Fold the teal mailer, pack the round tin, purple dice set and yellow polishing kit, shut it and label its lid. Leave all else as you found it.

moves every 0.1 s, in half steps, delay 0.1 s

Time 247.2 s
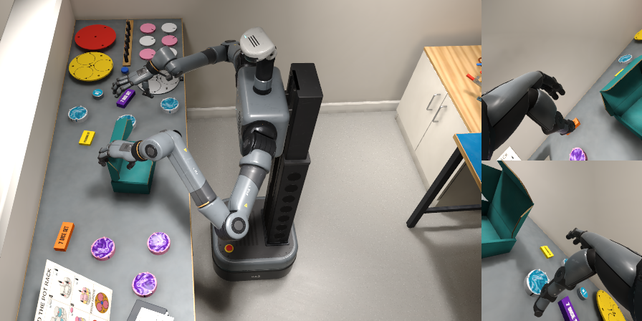C552 R405842604472595487414469459096t526470611i532630606m506632607r479631604e509830672 L416798480470595508592531476059t517491624i527416624m506416624r484415621e513816432

Rt493496496m500499500
R492502508500504498500t497504504i500497503m500496503r500497503
R454514536500516492500t498510509i499491508m500491508r501491508
R415524562501530486500t500511509i499488510m500488510r501488510
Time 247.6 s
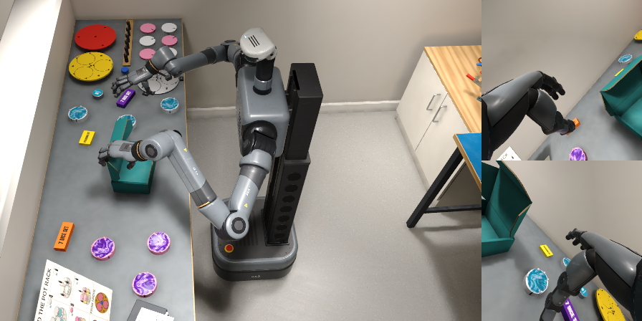C552 R401843607474596488411471464096t517468612i531626610m506627611r480627607e506830672 L417798480470595508592531476059t517491624i527416624m506416624r484415621e513816432

R396530572502536484500t500511506i499487509m500487509r501488509
R396530574502536484500t500510505i498487509m500487509r501488508
R397530576502536484500i499488507m500487507r501488507
R399528577502536484500i499487506m500487504r501488505
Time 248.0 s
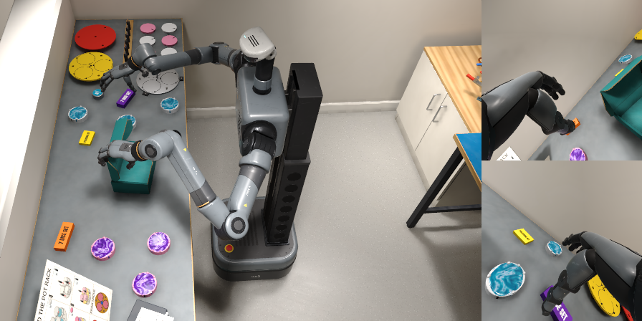C552 R382849622483598494403482485096t517480619i530613620m506613622r481614617e495830667 L416798480470595508592531476059t517491624i527416624m506416624r484415621e513816432

R399528577504536484500t500502501i499493503m500494502r501489503
R400530575504536484500t500502500i500497501m500496500r501492501
R406528568503534486500t500503501i500496500m500496500
R416526560503530488500t500506503e420458431
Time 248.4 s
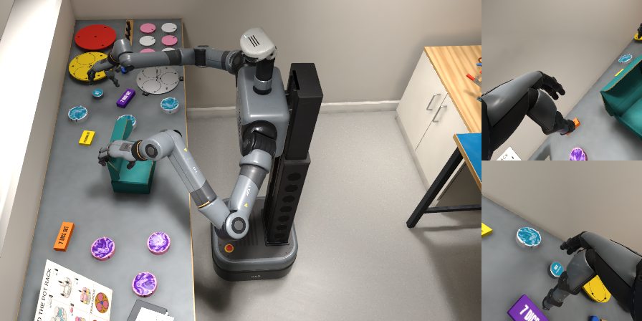C552 R359856640496600499401496514096t517484620i529602625m506602624r483600621e473825652 L416798480470595508592531476059t517491624i527416624m506416624r484415621e513816432

R440516543502522492500t500508503e439460444
R472504522t500503501i500497501m500498500
R496500507502502500500t500512503i499493502m500495500
R501500502t500503501i500499500m500499500 L501498502
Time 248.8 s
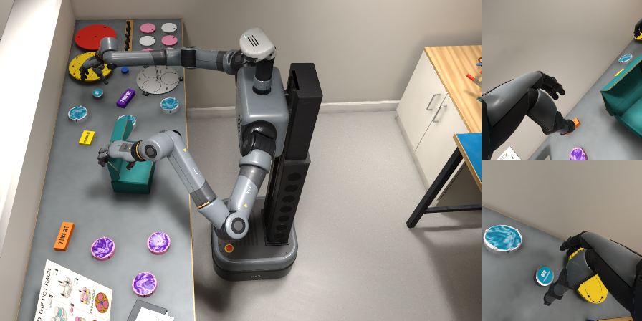C552 R351858646500600499403500524093t517490623i528598625m506599624r483600621e465819645 L416798480470595508592531476059t517491624i527416624m506416624r484415621e513816432

Rt500509502i500497500m500498500
Rt500498499i500504499m500503500
Rm500502500
R500506498t499498499i500499500m500497500r500497500 L502500499
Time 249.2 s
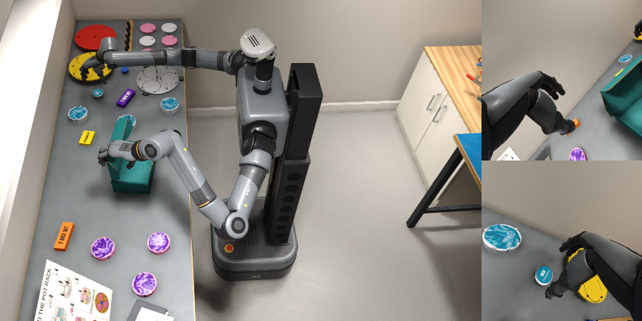C552 R351858646500600500403500524085t517496624i528597625m506599625r483600621e465819645 L416798480470595508592531476059t517491624i527416624m506416624r484415621e513816432

R501536496t500504500i500496500m500495500r500495500
R499570496t500502500i500500499m500499500r500495500
R499578498t500508501i500497500m500499500
R499566498t500501500i500498500m500498500
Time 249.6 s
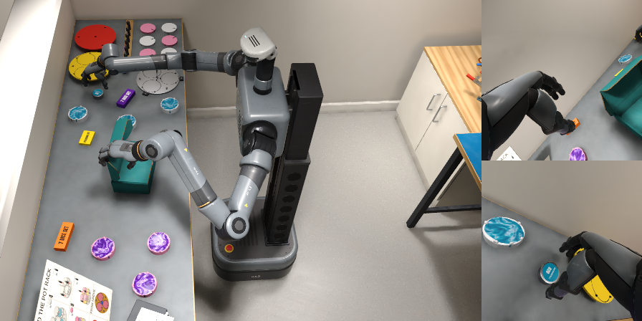C552 R351868645500600500403500524082t517498624i528596625m506596625r483595621e465822643 L417798480470595508592531476059t517491624i527416624m506416624r484415621e513817432

R502558500t500504501i500496501m500498500r500499500
R502552500t500510501i500493501m500496500
R502530500t500499500i500499500m500499500
R500510498t500503500i500498500m500498500
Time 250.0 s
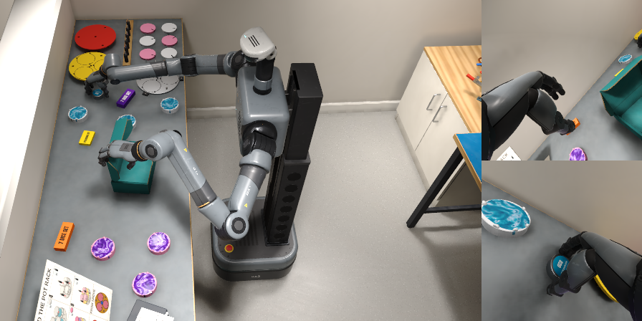C552 R351880645500600500403500524069t517505625i527590626m506593625r483594621e465826640 L417798480470595508592531476059t517491624i527416624m506416624r484415621e513816432

Rt500494498i500504499m500501500
Rt500496499
hold
Rm500501500
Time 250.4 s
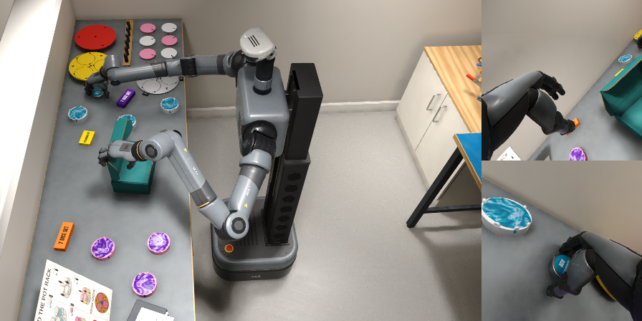C552 R351881645500600500403500524077t517500624i528593625m506593625r483594621e465827639 L417798480470595508592531476059t517491624i527416624m506416624r484415621e513816432

R500500502
R497498503
R498498501
hold
hold
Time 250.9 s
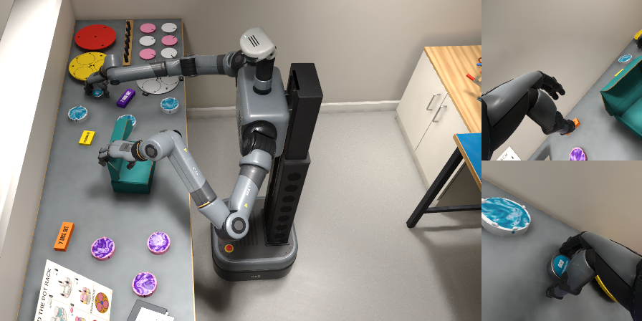C552 R351880646500600500403500524078t517499624i528593625m506594625r483594621e464826639 L416798480470595508592531476059t517491624i527416624m506416624r484415621e513816432

Rt500504500i499494500m500495500r500495500
hold
Rt500504500i499494500m500495500r500495500
Rt500504500i499494500m500495500r500495500
Rt500504500i499494500m500495500r500495500
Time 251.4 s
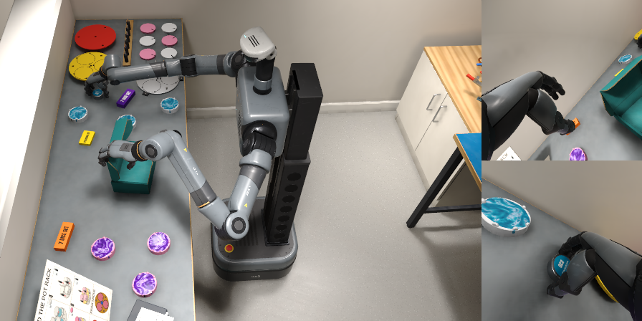C552 R351881646500600500403500524069t517503624i527587625m506589625r484589621e464826639 L416798480470595508592531476059t517491624i527416624m506416624r484415621e513816432

Rt500504500i499494500m500495500r500495500
Rt500504500i499495500m500495500r500495500
Rt500504500i500495500m500495500r500495500
Rt500504500i500495500m500495500r500495500
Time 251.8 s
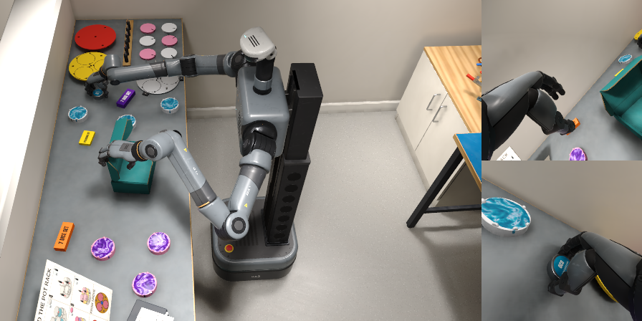C552 R351881646500600500403500524057t517508624i527580625m506583625r484583621e464826639 L416798480470595508592531476059t517491624i527416624m506416624r484415621e513816432

Rt500504500i500495500m500495500r500495500
Rt500499500i500501500m500495500r500495500
Ri500501500m500495500r500495500
Rt500504500i500498500m500500499r500495500
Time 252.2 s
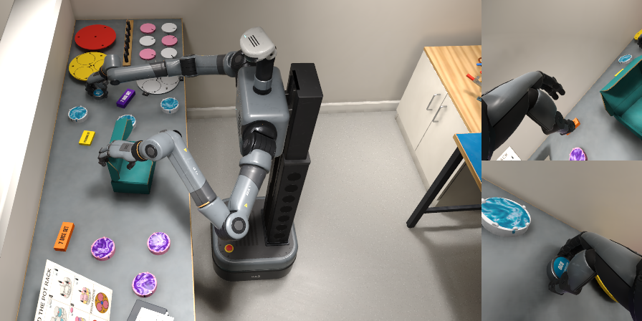C552 R351881646500600500403500524051t517509624i526577625m506577625r485577621e464826639 L416798480470595508592531476059t517491624i527416624m506416624r484415621e513816432

Rt500511499i500495499m500500499
Rt500515499i499493499m500499499
Rm500497499
Rt501512499i499491499m500494499r500498500
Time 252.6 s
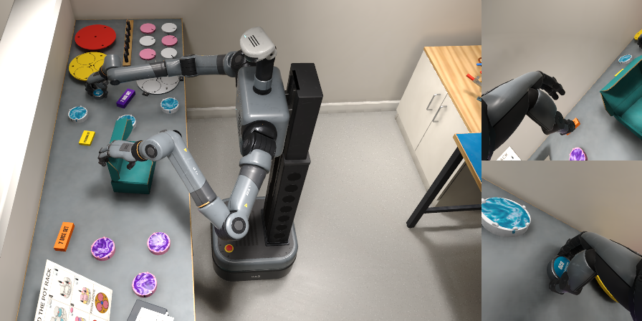C552 R351881646500600500403500524049t516512623i526576624m506578624r485572621e464826639 L416798480470595508592531476059t517491624i527416624m506416624r484415621e513816432

hold
Rt502512499
hold
hold
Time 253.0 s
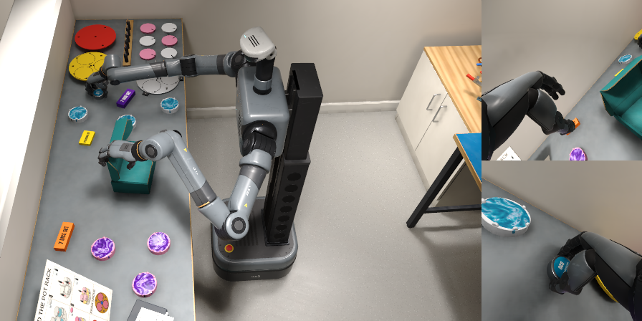C552 R351881646500600500403500524049t517511624i526576625m506577624r485570621e464826639 L416798480470595508592531476059t517491624i527416624m506416624r484415621e513816432

hold
R502466500
R502430500
R502402500
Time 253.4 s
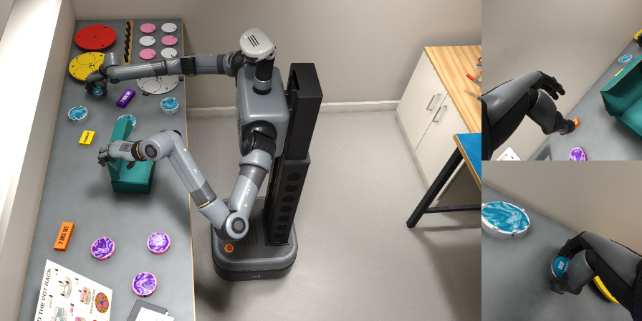C552 R351876646500600500403500524049t517511624i526576625m506577624r485570621e465826640 L416798480470595508592531476059t517491624i527416624m506416624r484415621e513816432

R500398500
R500432500e497472514
R500478500
R500500500
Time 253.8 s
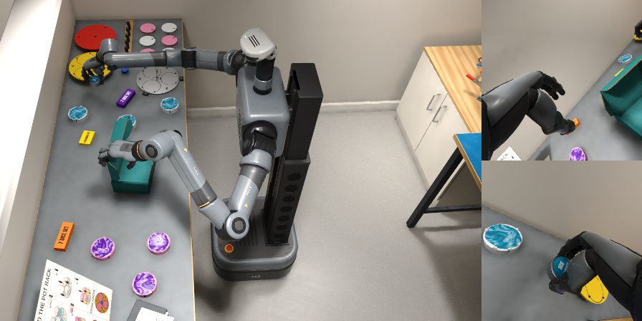C552 R351859646500600500403500524049t517511624i526576625m506577624r485570621e465820645 L417798480470595508592531476059t517491624i527416624m506416624r484415621e513816432

hold
hold
hold
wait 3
R550500498500496500500e543538537
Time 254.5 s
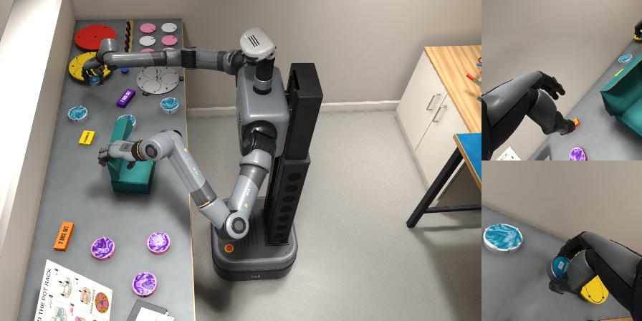C552 R351859646500600500403500524049t517511624i526576625m506577624r485570621e465820644 L416798480470595508592531476059t517491624i527416624m506416624r484415621e513816432

R598498495500490500500e585556576
R621494500500488500500e603546586 L503496503
R623494494500486500500e601528576 L503496505
R612498471500488500500e589518556
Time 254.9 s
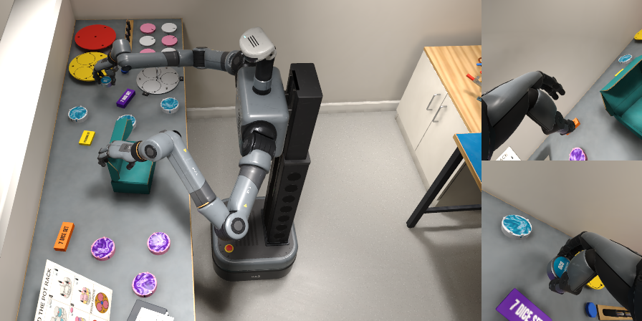C552 R367859645500600500402500518049t517511624i526576625m506577624r485570621e479828657 L416798480470595508592531476059t517491624i527416624m506416624r484415621e513817432

R594498442500490498500 L499502496
R579498418499492498500
R570496404499494498500
R567496399500496498500
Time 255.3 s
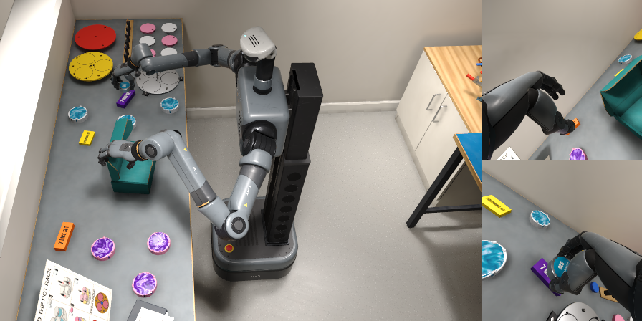C552 R388859634499600500401499511049t517511624i526576625m506577624r485570621e495832665 L416798480470595508592531476059t517491624i527416624m506416624r484415621e513816432

R565498398500496498500
R565498398499494498500
R564498396498494500500
R564498396500494500500
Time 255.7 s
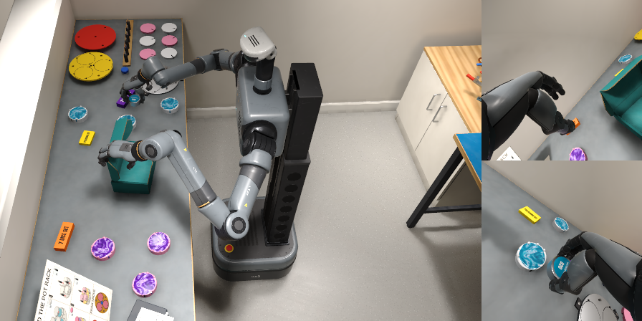C552 R403859612500600500400500507049t517511624i526576625m506577624r485570621e496837663 L416798480470595508592531476059t517491624i527416624m506416624r484415621e513816432

R565496400e479518474
R565496400499496498500e474518469 L500500502
R565498398499494498500e470518462
R564498398e462512460 L500498500
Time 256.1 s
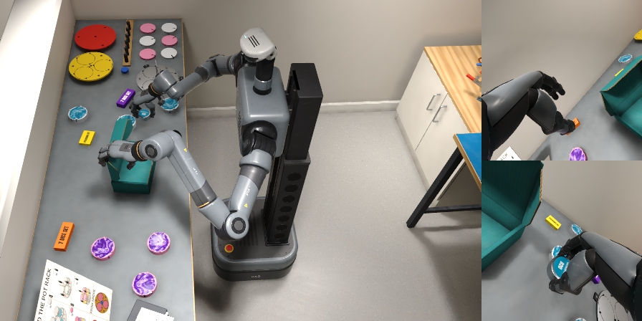C552 R419858587500600500400500503049t517511624i526576625m506577624r485570621e491842655 L416798480470595508592531476059t517491624i527416624m506416624r484415621e513816432

R563498400500496500500e458514451
R564498398500494500500e459520439 L500500498
R564498398499494498500e462522427
R561498399499494498500e463518421
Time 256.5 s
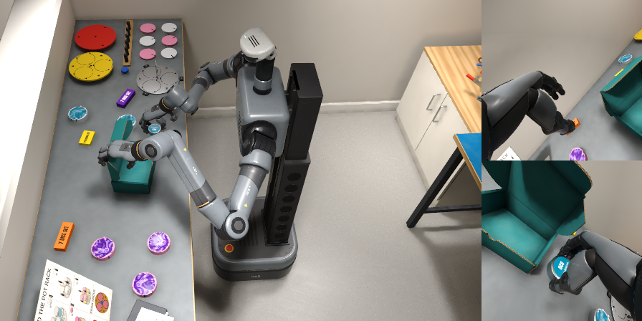C552 R431858567499600500400499500049t517511624i526576625m506577624r485570621e484845646 L416798480470595508592531476059t517491624i527416624m506416624r484415621e513816432

R552498402500494500500
R515498403500490500500
R471500405500486498500
R440502407499484498500m500496500
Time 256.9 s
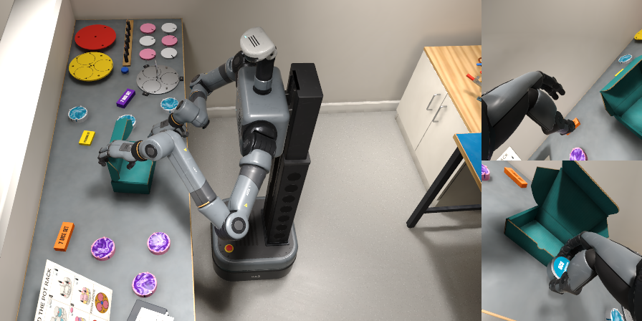C552 R440857546499600500400499495049t517511624i526576625m506577624r485570621e476848628 L417798480470595508592531476059t517491624i527416624m506416624r484415621e513816432

R423500410498484500500
R419500411498484500500e460462437
R422500415498484501500e463460440
R449498447498490501500
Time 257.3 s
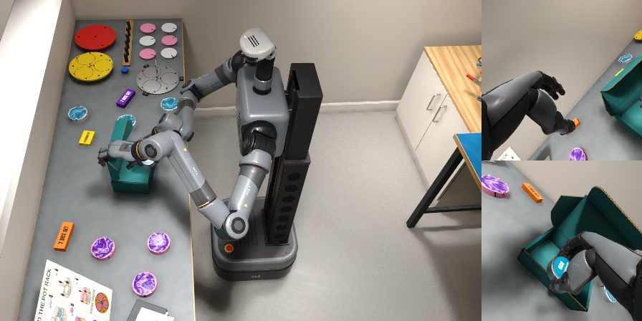C552 R426858525501600501401501484049t517511624i526576625m506577625r485570621e467841613 L416798480470595508592531476059t517491624i527416624m506416624r484415621e513816432

R479498483
hold
hold
hold
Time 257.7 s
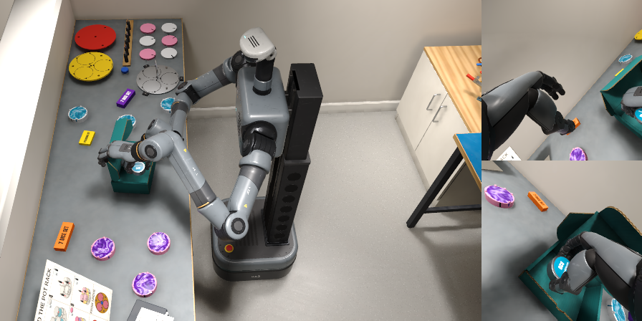C552 R419857518500600501402500479049t517511624i526576625m506577625r485570621e464838607 L416798480470595508592531476059t517491624i527416624m506416624r484415621e513817432

L500500500
R497500497
R496500499
R498500500
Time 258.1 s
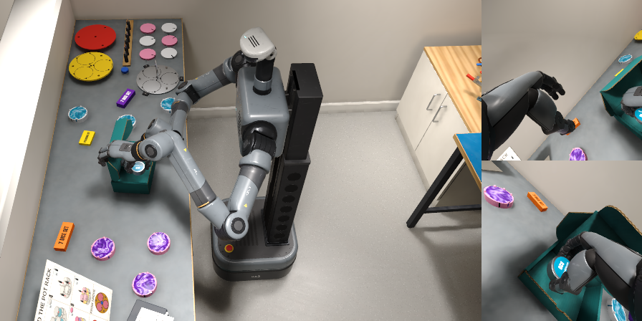C552 R419858518500600500402500479049t517511624i526576625m506577625r485570621e464838607 L416798480470595508592531476059t517491624i527416624m506416624r484415621e513816432

hold
hold
R484516500500498500500
R468532503
